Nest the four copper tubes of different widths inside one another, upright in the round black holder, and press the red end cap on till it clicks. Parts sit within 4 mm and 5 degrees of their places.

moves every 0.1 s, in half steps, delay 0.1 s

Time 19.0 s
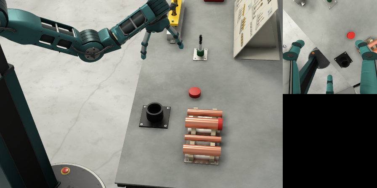C545 R493769587505600508525506403148t500416653i573542653m427542653e435736548

hold
R500500496500502494500t500506500i495497500m505497500
R499502491500504485500t500512500i490494500m510494500
R500506485499506476500t500511500i490494500m510494500
R499510482498508469500t500509500i491495500m509495500
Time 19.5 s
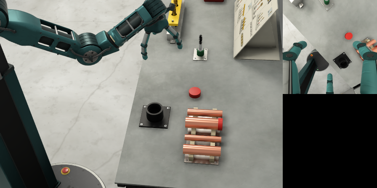C545 R494770585515599507522504403130t500427653i563537653m437537653e431741547

R500512480498510464500t500506500i491495500m509495500
R500512480498510462500t500505500i491495500m509495500
R502514479498510462500t500505500i491495500m509495500
R502514479498512464500t500507500i491495500m509495500
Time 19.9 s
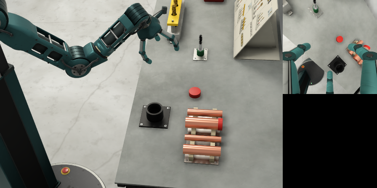C545 R494772581542591504515497401109t500434653i553531653m447531653e418753544

R503514477498512464500t500508500i491495500m509495500
R502516475498510462500t500508500i490494500m510494500
R503518473498510462500t500508500i490494500m510494500
R504520471497510462500t500508500i490494500m510494500
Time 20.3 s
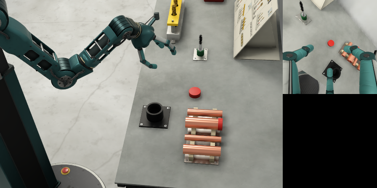C545 R496775575565576499505494400085t500444653i542524653m458524653e404761540

R504520471496510464500t500508500i489494500m511494500
R504520469496510464500t500509500i495497500m505497500
R508522466497510462500t500512500i495497500m505497500
R507526464497510462500t500512500
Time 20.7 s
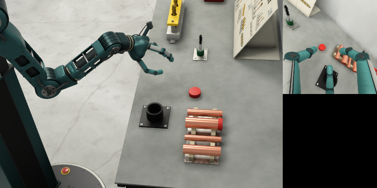C545 R498779569583555491496491401064t500455653i533519653m467519653e390767536

R507530457496508464500t500503499i493496498m507496498
R509532452496508464500t500510497i484491495m516491495
R513536443495506465500t500503499i497498499m503498499
R516542431493504471500t500510498i494496498m506496498
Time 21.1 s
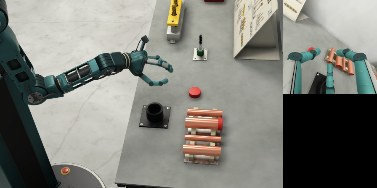C545 R500785558594531485488490401040t500466651i522513650m478513650e380769532

R519550419492500483500t500499501i509505502m491505502
R523552414494492500500i507504502m493504502
R526550418495486513500
R525544430496482524500
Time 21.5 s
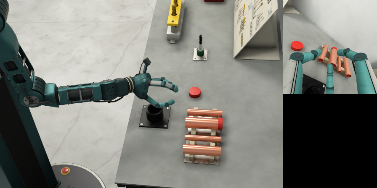C545 R505796540595528488492486401052t500465652i529517652m471517652e383768529

R520540441498480532500
R519534449499482534500
R516530457499484534500
R515526465498486530500
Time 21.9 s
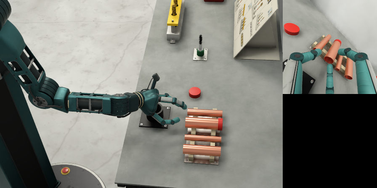C545 R509805529587549501509484402053t500465652i530517652m470517652e396765524

R514522471499488523500
R514518478501494513500
R511514483501498507500
R506510492
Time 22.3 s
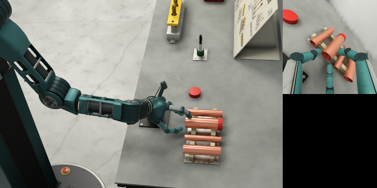C545 R511809524581559506517486402053t500465652i530517652m470517652e405761520

hold
hold
hold
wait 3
R511504505
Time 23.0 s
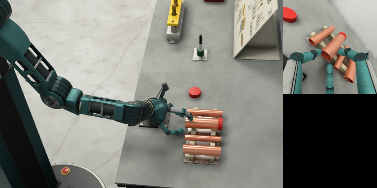C545 R512810524580559505517486402053t500465652i530517652m470517652e405761520

R521508507
R524510506
R521512502
R514510502
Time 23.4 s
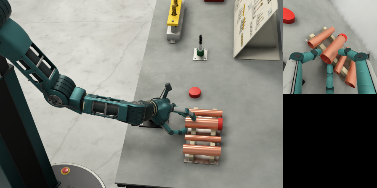C545 R516812525580559506517486402053t500465652i530517652m470517652e411758519

R509506499
R504502500
hold
R500500500
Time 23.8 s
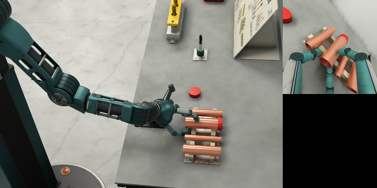C545 R517813525580559506517486402053t500465652i530517652m470517652e412757519

Rt500502500i498499500m502499500
Rt500504500i496498500m504498500
hold
Rt500504500i496498500m504498500
Rt500499500i499500500m504498500
Rt500501500i498499499m502499499
Rt500504499i494496498m506497498
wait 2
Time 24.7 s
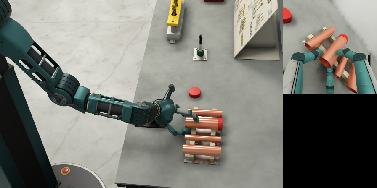C545 R517813525580559505517486402044t500469652i526515652m474515652e412757519

hold
R500494500t500508497i489494496m511494496
R500488496t500514495i482490492m518489492
R500482494t500517493i479488490m522487489
R503476493i481489491
R506472492500500500500i483491492
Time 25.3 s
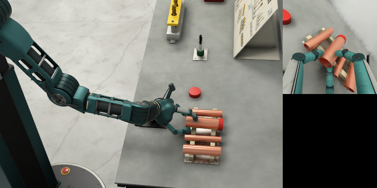C545 R518810524581559505517486402039t500470652i522513651m475514652e412758519

R508470491i485492493
R510470491t500517493i488493494m521487489
R512470492
R509480495t500517494i490494496m521486489
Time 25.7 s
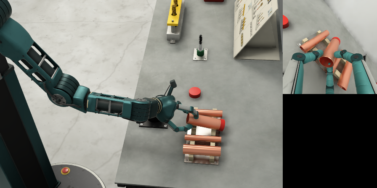C545 R519804522580559505517486402036t500470651i519511650m476514652e413757518

Rm521486489
Rm520485489
Rm520485489
R500496500499500502500i490495495m520485489
R509486499498500514500m520484489
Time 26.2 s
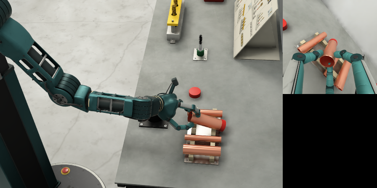C545 R520802522580559505517486402036t500471652i518511650m476514652e414756518

R520476500499500528500m519484489
R527472498500500535500t499517493m519484489
R527470498502500536500t499517493i491495496m519483489
R515462500501500524500t499517493m519483489
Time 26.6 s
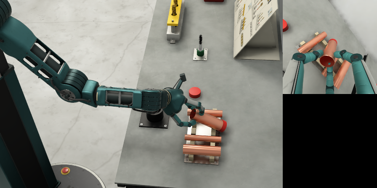C545 R524798521566575505519490402036t500471652i518511650m476514652e427746516

R499452502500500511500t499517493m519483489
R480446507504506510500t499517493i491495496m518482489
R464440513509512519500t499518493m518482489
R451442518511516526500t499518493i491496496m518482489
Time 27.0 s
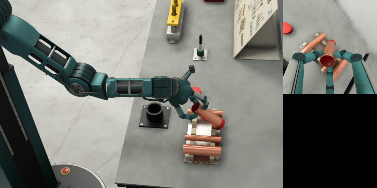C545 R523788522556582505517495402036t500471652i519511650m476514651e429745516

R445448522512516527500t499518493m518482490
R439460526512518527500t499518493i492496496m517482490
R436474529514518528500t499517493m517482489
R438484528514518528500m517482489
